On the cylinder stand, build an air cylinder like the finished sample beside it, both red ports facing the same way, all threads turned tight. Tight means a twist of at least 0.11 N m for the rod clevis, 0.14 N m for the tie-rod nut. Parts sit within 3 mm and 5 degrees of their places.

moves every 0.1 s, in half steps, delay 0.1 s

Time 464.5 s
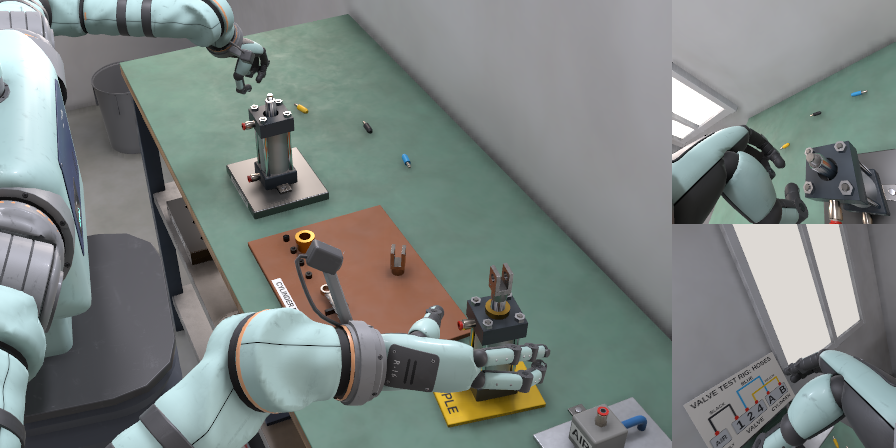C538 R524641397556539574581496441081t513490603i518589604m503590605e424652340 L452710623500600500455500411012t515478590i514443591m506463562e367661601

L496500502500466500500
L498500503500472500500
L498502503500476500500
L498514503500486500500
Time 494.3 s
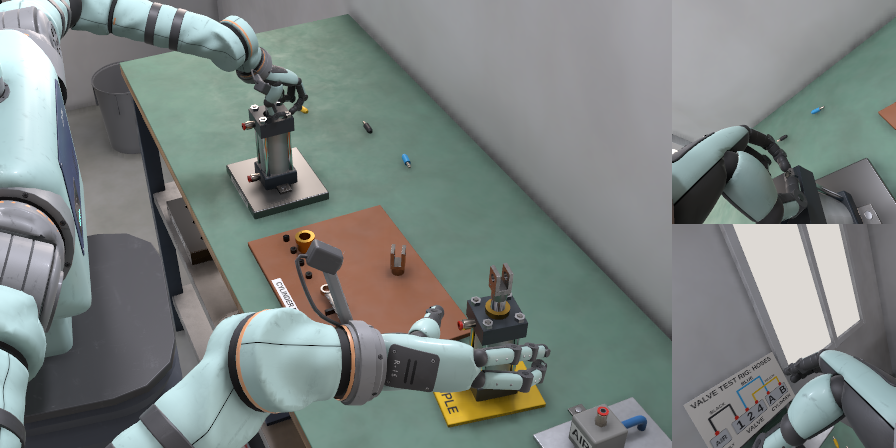C538 R524641397556539574581496441081t513490603i518589604m503590605e424652340 L466723619500600500427500431004t518473591i519451593m505463552e378658604

Lt500502500i499497500
Lt500503500i499497500
Lt499505500i499494499m500501504
Lt498503500m500501506
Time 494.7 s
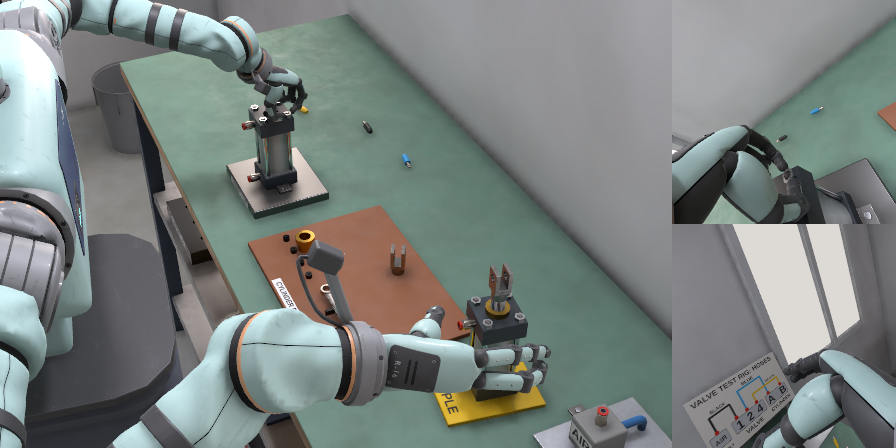C538 R524641397556539574581496441081t513490603i518589604m503590605e424652340 L466723619500600500427500432009t518476591i515448593m505463553e378658604

Lt497501499m500501507
Lm500500505
Lm500500504
Lt499499500
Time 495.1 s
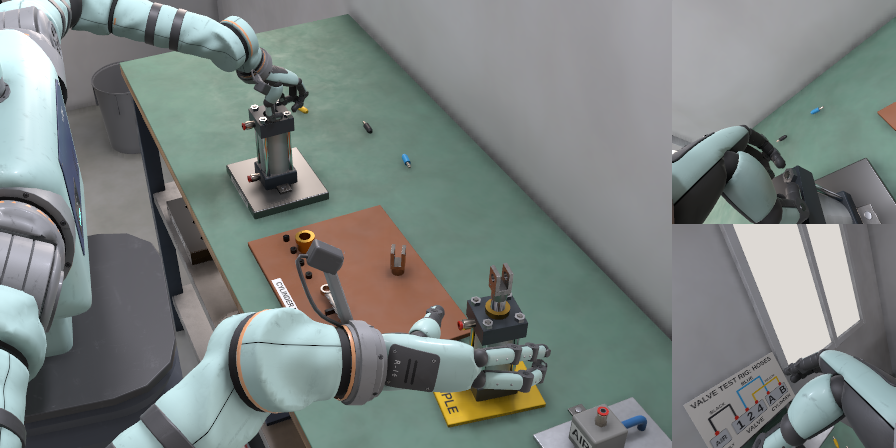C538 R524641397556539574581496441081t513490603i518589604m503590605e424652340 L466723619500600500427500432012t515478590i515443592m505464559e378658604

hold
hold
L499498497500494500500
L499500497500488500500
L499500497500482500500
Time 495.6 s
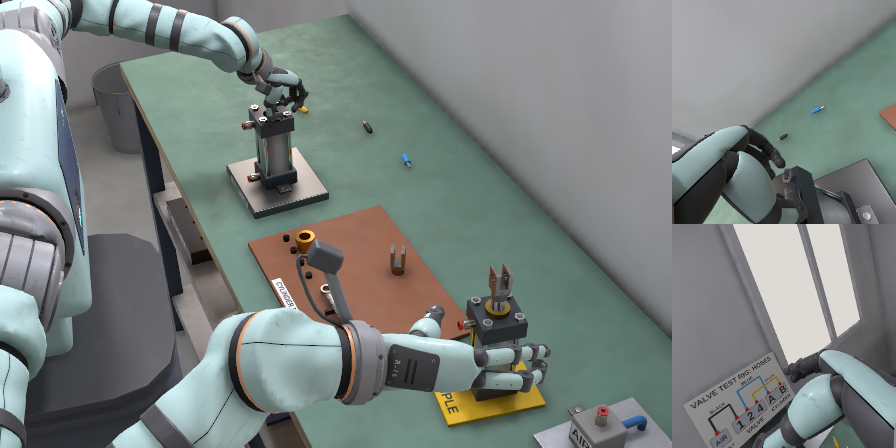C538 R524641397556539574581496441081t513490603i518589604m503590605e424652340 L466723619500600500428500430011t514477590i514443592m505464562e378659604

L498498499500476500500
L498496499500472500500
L498496499500470500500
L498498499500470500500
